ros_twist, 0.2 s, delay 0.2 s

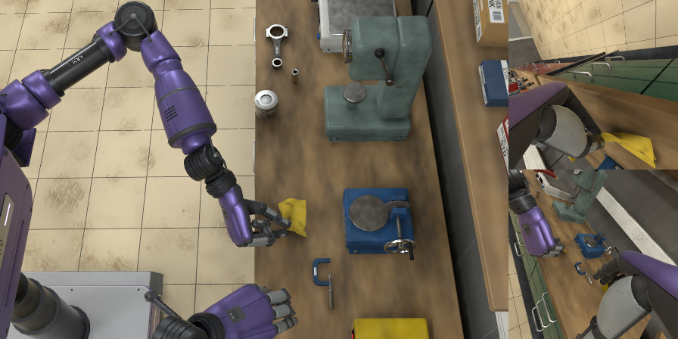R 763 -169 242, 0 0 -100, 82 58 0, 168, tips 26 -19 216, 37 183 218, 7 183 219, -22 184 213, -49 181 180. L 867 158 56, 89 2 -46, 23 85 47, 0, tips 26 -66 219, 29 -92 220, 11 -79 110, -18 -75 98, -39 -74 89. Camera 849 -521 1728, -4 47 -88, 100 1 -4

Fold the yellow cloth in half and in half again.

right_twist: {linear: {x: 0.000, y: 0.000, z: 0.000}, angular: {x: 0.00, y: 0.00, z: 0.00}}
right_gripper: {position: 0.168}
right_thumb: {thumb_x: 0.000, thumb_y: 0.000, thumb_z: 0.000}
right_index: {index_x: 0.000, index_y: 0.000, index_z: 0.000}
right_middle: {middle_x: 0.000, middle_y: 0.000, middle_z: 0.000}
right_ring: {ring_x: 0.000, ring_y: 0.000, ring_z: 0.000}
right_little: {little_x: 0.000, little_y: 0.000, little_z: 0.000}
left_twist: {linear: {x: -0.002, y: 0.000, z: -0.004}, angular: {x: 0.00, y: 0.00, z: 0.00}}
left_gripper: {position: 0.000}
left_thumb: {thumb_x: 0.000, thumb_y: 0.000, thumb_z: 0.000}
left_index: {index_x: 0.000, index_y: 0.000, index_z: 0.000}
left_middle: {middle_x: 0.000, middle_y: 0.000, middle_z: 0.000}
left_ring: {ring_x: 0.000, ring_y: 0.000, ring_z: 0.000}
left_little: {little_x: 0.000, little_y: 0.000, little_z: 0.000}
